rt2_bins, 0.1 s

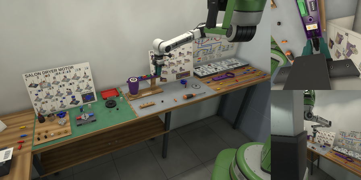R 798 -44 157, 0 -1 -100, 82 -57 0, 22. Base. Camera 290 1051 793, 46 -70 -55, -84 -53 -3

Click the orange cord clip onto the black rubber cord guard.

0 127 128 132 128 128 128 179 128 128 128
